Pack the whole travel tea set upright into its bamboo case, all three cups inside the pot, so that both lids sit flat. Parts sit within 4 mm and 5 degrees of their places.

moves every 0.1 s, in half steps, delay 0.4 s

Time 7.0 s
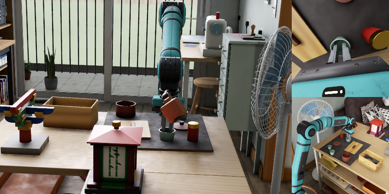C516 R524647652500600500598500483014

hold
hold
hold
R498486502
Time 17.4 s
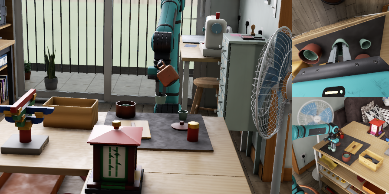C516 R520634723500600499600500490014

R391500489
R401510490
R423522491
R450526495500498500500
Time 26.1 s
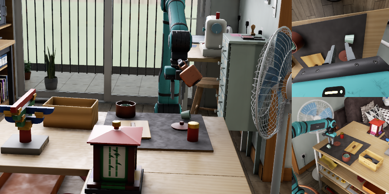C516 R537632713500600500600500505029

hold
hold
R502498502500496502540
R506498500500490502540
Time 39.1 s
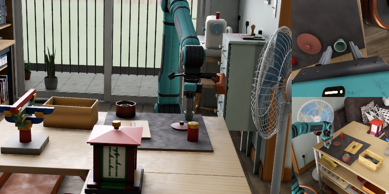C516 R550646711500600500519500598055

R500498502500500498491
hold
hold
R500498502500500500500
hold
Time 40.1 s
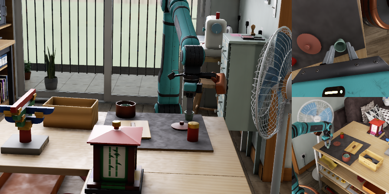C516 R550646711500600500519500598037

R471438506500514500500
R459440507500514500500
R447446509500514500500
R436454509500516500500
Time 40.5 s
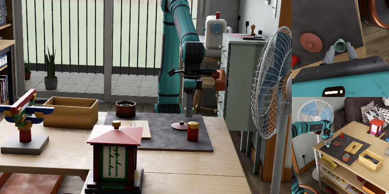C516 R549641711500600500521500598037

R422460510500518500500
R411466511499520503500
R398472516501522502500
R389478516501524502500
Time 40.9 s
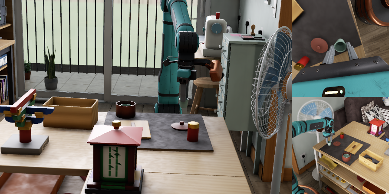C516 R543632712501600500529499596037

R377482516500526500500
R368488518498526501500
R362492519499528503500
R360498519501528502500
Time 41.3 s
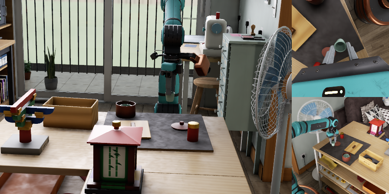C516 R527626714501600500540500592037

R372506516501526502500
R387516514501522502500
R416522513500518503500
R442526509500514503500
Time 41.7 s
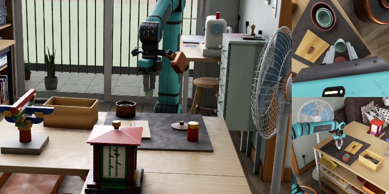C516 R505624717501600500554500584037

R468524505
R486518502
R497508503500502500500
R501502502
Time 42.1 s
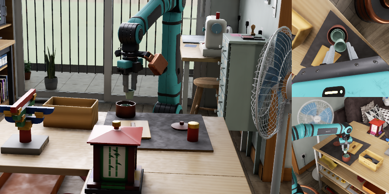C516 R489627719501600500563499577037

hold
hold
hold
hold
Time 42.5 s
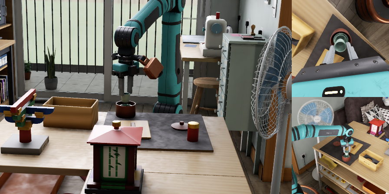C516 R484630719500600500566500575037

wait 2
R503506500
R504518502
R504538502
R501550501
R501550501
R501540501
R501526501
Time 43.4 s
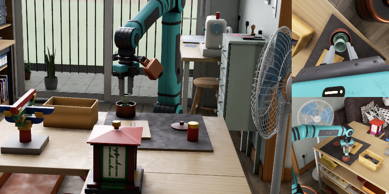C516 R485632719500600500567500575037

R501516501
R501508501
R500502503500500500510
R500500503500500500504
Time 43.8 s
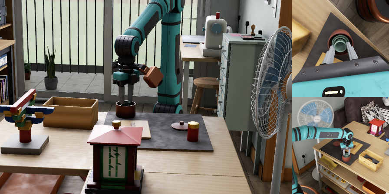C516 R485640719500600500567500575037

hold
R501498501
hold
hold
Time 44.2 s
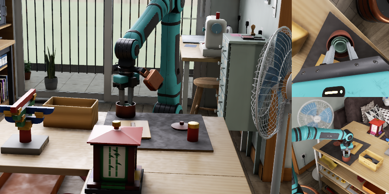C516 R485642719500600500567500575038

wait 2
R500486500
R500474500
R501466501500508500500
R501466501500516500540
R500472503500520500540
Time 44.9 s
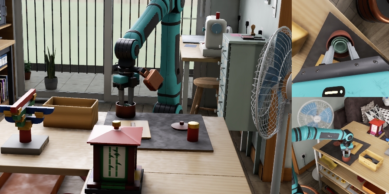C516 R485642719500600500567500575041

R500478503500520500540
R500484503500514500536
R501490501499510501500
R501494501
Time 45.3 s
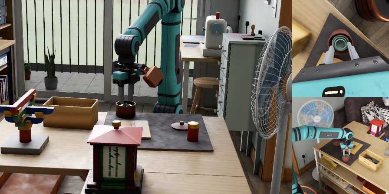C516 R485638719500600500569500572044

hold
hold
R500506503
R500516503
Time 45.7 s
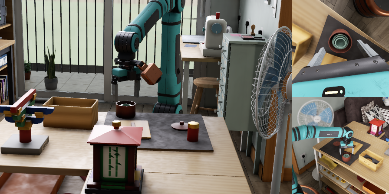C516 R485635719501600500576500565102

R500530503
R502540501
R502542501
R502536501
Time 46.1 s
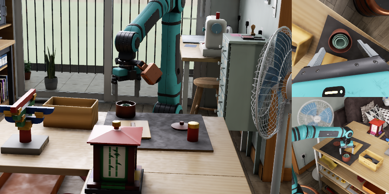C516 R485635719500600500576500565102

R502522501
R500514503
hold
hold
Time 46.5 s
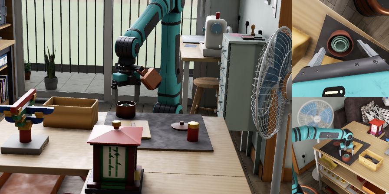C516 R485641719500600500576500565102

R502498501
R502498501500500500469
hold
hold
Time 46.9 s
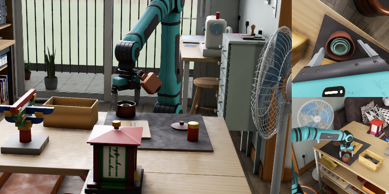C516 R485645719500600500576500565102

hold
hold
hold
R502484501
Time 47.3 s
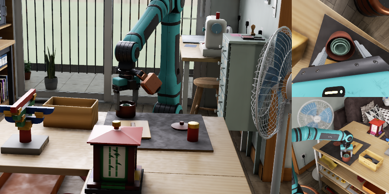C516 R485645719500600500576500565082

R500468500
R497442500
R494422498
R487408494
R478410489500502500500
R466420484
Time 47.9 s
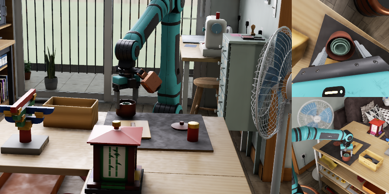C516 R485642719500600500576500565081

R457436479500504500500
R447452473
R436468467502504501500
R417482456502506501500
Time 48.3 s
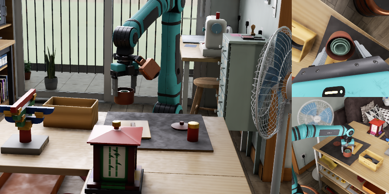C516 R482628718500600500577500564081

R401490448500508500500
R385496442500508500500
R381496438499508502500
R388498443499506502500
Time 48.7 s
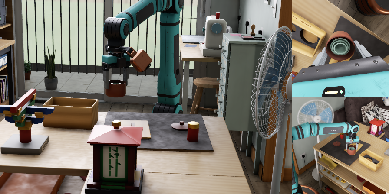C516 R473621713500600500578500563081

R401498449499506502500
R422500461
R444502472499504502500
R467502484
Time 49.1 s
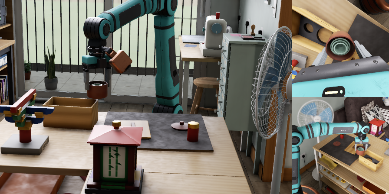C516 R454621703501600500581499559081

R484502491
R494500498
R498500499
hold
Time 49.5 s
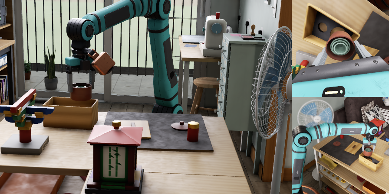C516 R442621697501600500582500557081

hold
hold
R503506502
R503520502
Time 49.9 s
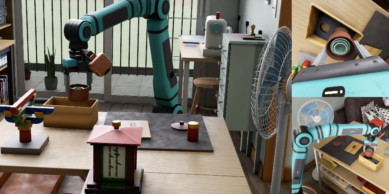C516 R439622695500600500582500557081

R502544501
R502564501
R502574501
R502570501
R503556502
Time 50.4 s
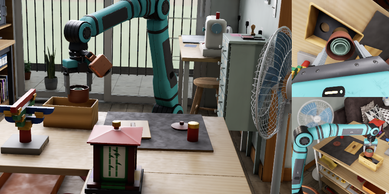C516 R439623695500600500582500557081

R503544502
R503534502
R502530501
R502522501
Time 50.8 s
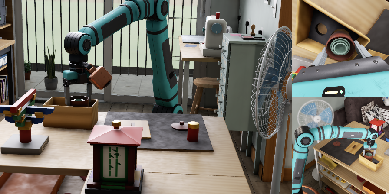C516 R439636695500600500583500557081

R502514501
hold
R502500501
hold
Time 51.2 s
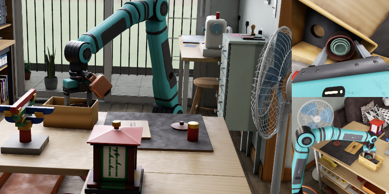C516 R439643695500600500582500557081

hold
R502498501500500500510
R502498501500500500506
hold
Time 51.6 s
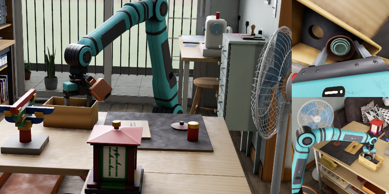C516 R439645695500600500583500556081

hold
R502490501
R503478502
R503456502
R503432502
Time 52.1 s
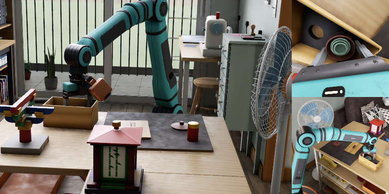C516 R439646695500600500583500556087

R504420501
R510424500
R528438498500502500460
R554454496502504501460
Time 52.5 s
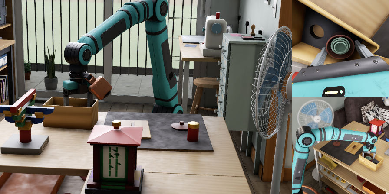C516 R439643695500600500583500556087

R582466493502504501460
R610476490500506500480
R627484488500506500500
R638490489500506500500
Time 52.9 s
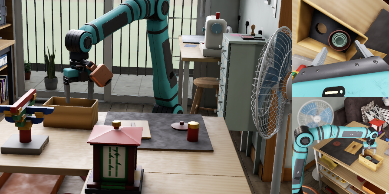C516 R441631695500600500583500556078

R642494488500506500500
R643496489498506499500
R643500488498508499500
R642500488498508499500
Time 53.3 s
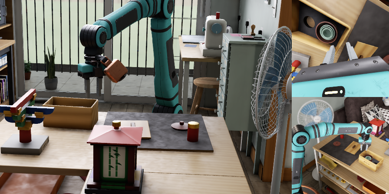C516 R457626693500600500584500554036

R640504489
R639506488501506498500
R638510489501506498500
R638512488501508498500
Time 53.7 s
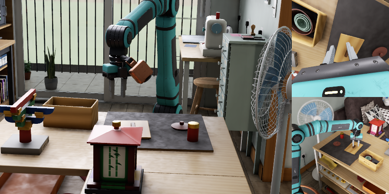C516 R480626691499600500586501550036

R633516488498508499500
R624520489498506499500
R609524491498506499500
R597528491
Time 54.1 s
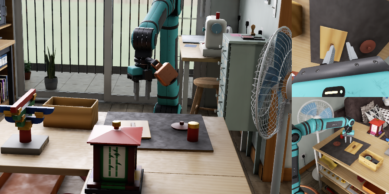C516 R504627689499600500588500547036

R582532495501504498500
R569534494
R550536497
R534536498498502499500
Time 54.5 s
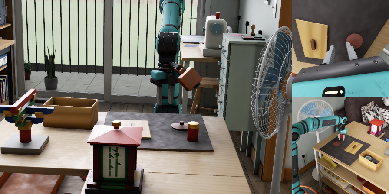C516 R525631687499600500590501543036

R522532501
R511522500
R504514502
hold
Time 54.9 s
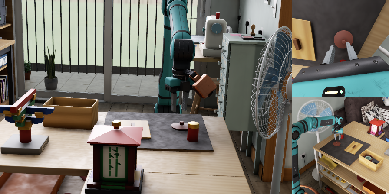C516 R537636686499600501591500542036

hold
hold
hold
hold
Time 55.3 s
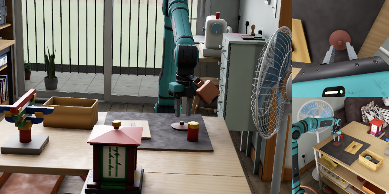C516 R541642685499600500591501541036

hold
R497498503
hold
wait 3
R499508502
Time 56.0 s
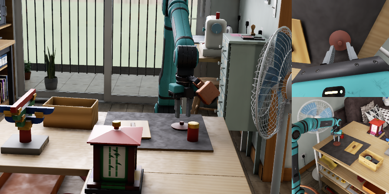C516 R540642685500600500591500541036

R499520502
R499532502
R499536502
R499530502
R499520502
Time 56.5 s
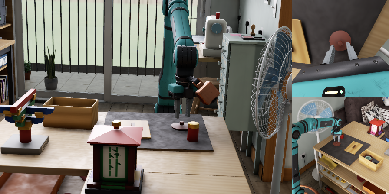C516 R540643685500600500591500541036

hold
hold
hold
R499498502500500500471
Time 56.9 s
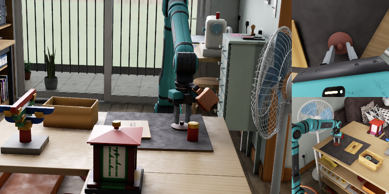C516 R540649685500600500591500541036

hold
hold
hold
hold
hold
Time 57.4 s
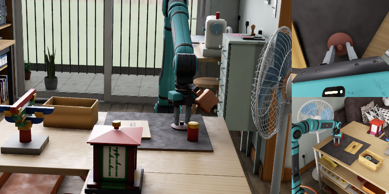C516 R540650685500600500591500541027

R499484502
R497470503
R494452504
R489444504
R481440503
R472440503
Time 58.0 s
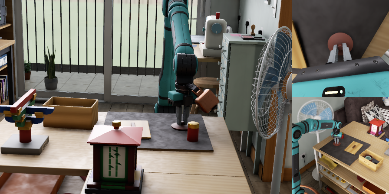C516 R540649685500600500591500541015

R460442506
R450444508
R441448509
R432454509
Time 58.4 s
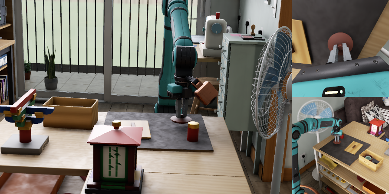C516 R539641686500600500591500541015

R422460509500502500500
R410462510
R403466511
R398470512
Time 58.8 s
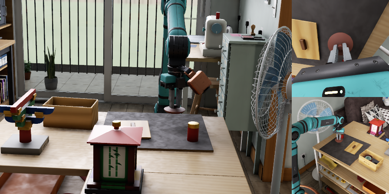C516 R531632686500600500591500541015

R390474513
R381478513
R372482513500502500500
R368484516
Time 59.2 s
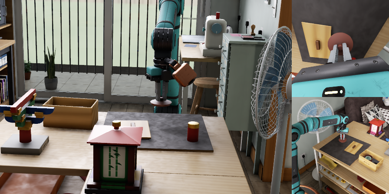C516 R519627687500600500592500540015

R364486517
R364490517
R362494517501502503500
R363496515
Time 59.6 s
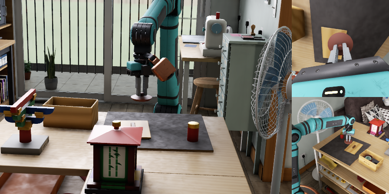C516 R498622689500600500592500540015

R361502514
R364504514
R375510515499502502500
R391514513
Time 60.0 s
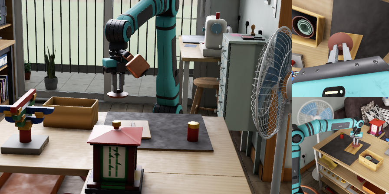C516 R475621692501600500592499539015

R417520511
R443522507
R468518504
R486512503
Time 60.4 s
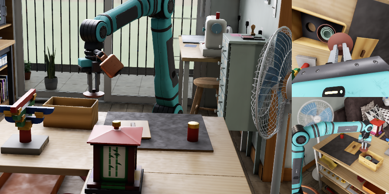C516 R452622694500600500592500538015

hold
R502502501
hold
hold
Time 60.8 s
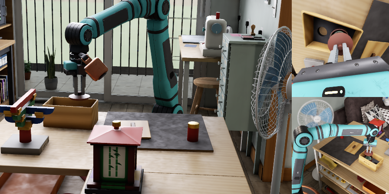C516 R440626695500600500593500538015

hold
hold
hold
hold
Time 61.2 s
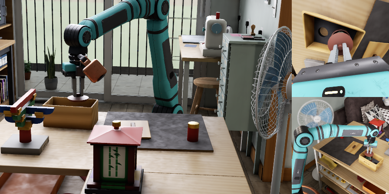C516 R439627695500600500593500538015

R504496502
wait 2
R504508502
R504522502
R504540502
R502548501
R502544501
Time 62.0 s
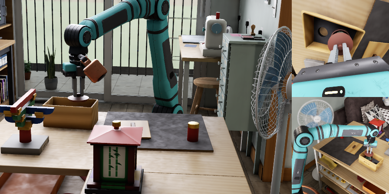C516 R439627695500600500593500538015

R502532501
R503520503
R503514503
hold
